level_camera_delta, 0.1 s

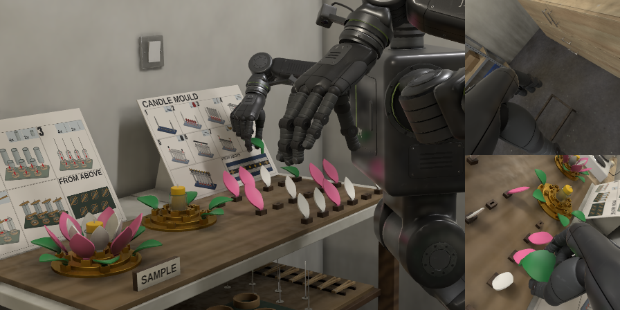R 46 369 2025, 2 100 -1, -48 1 -88, 15, tips 15 26 124, 15 68 125, 6 44 64, -10 42 57, -22 41 52. L 111 187 1000, 0 100 0, 82 0 57, 96, tips 15 12 123, 21 -106 124, 4 -106 125, -13 -107 122, -28 -104 102. Base. Camera 504, 0 19 98, 100 3 0

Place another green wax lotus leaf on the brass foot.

R464500458499487501485t500505499i501496500m500500500r500499501l501499501 L500500500500500500500 B500500500
